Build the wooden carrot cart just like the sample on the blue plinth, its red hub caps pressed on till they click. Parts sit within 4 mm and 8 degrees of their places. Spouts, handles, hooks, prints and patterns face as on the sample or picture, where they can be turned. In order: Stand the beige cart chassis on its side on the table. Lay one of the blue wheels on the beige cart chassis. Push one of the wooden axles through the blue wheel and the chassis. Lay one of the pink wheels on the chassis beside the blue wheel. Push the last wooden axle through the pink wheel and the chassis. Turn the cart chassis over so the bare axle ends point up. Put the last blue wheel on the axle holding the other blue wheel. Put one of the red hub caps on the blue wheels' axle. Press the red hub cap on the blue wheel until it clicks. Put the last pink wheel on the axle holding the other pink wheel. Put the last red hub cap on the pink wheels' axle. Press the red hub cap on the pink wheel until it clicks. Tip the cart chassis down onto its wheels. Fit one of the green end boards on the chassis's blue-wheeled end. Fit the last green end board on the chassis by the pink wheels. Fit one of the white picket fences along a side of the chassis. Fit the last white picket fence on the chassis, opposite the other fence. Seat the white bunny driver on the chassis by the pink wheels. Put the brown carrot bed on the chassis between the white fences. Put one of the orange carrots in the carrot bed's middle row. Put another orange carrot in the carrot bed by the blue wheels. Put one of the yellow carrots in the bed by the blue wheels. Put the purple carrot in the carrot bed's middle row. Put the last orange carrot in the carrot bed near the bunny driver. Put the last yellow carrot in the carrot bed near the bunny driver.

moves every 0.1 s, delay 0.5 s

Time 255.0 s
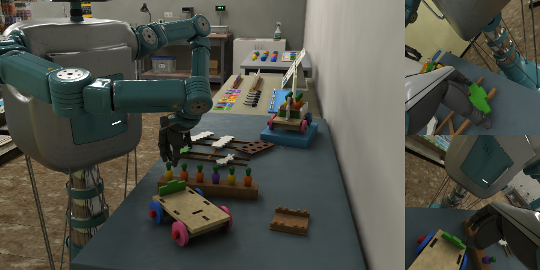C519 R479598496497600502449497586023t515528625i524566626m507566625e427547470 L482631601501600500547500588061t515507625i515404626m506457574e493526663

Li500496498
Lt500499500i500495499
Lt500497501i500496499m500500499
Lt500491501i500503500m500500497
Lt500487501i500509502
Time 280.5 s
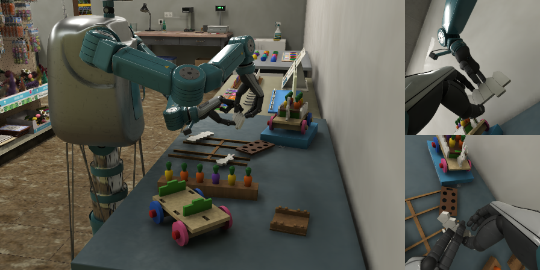C519 R533591582458591497590542507025t515527624i523567625m506567625e490556525 L530594589591542505458591498024t515481624i515427625m506455562e470583659

Rt500504500i500495500m500495500
hold
Rt500504500i500495500m500495500
Rt500504500i500495500m500495500
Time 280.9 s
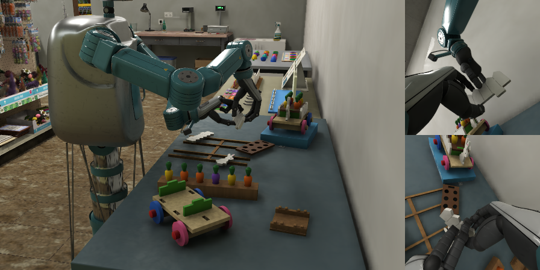C519 R533593582458591497590542508025t515527624i523567625m506567625e489557525 L530594589591542505458591498024t515481624i515427625m506455562e470583659

Ri500495500m500495500
Rt500503500i500494500m500495500
Rt500504500i500494500m500495500
Ri500494500m500495500
Rt500502500i500500499m500495499
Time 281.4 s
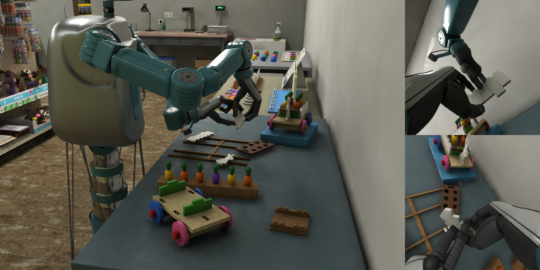C519 R533593582458591497590542508016t515531624i524562626m506561625e489557525 L530594589591542505458591498024t515481624i515427625m506455562e470583659

Rt501504499i499496499m500499499
Rt501509497i499494498m500498498 L501500500
Rt501513495i498492497m500496497
Rt501512496m500495497
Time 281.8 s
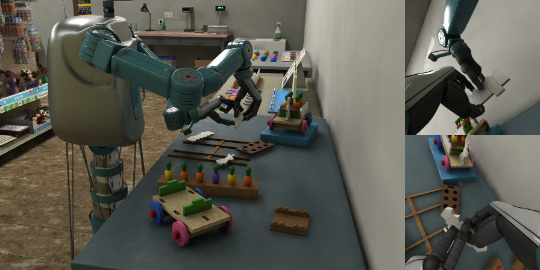C519 R533593582458591497590542508006t515534624i524556626m506555626e489557525 L530594589591542505458591498024t515481624i515427625m506455562e470583659

Rt501512496i498491496m500494497
Ri499491497m499494498
hold
hold
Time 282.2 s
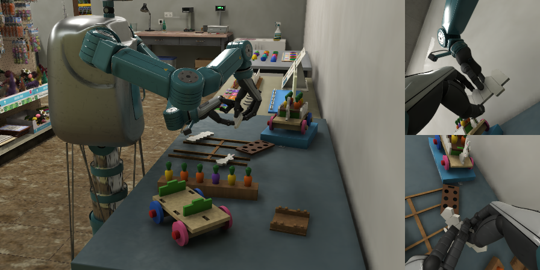C519 R533593582458591497590542507004t515536624i524555626m506554625e489557525 L530594589591542505458591498024t515481624i515427625m506455562e470583659

Lt502491499i501509499
Lt500497500i500503500
Lt500501500i500499500
Lt500501500i500499500
Lt500502500i500498500
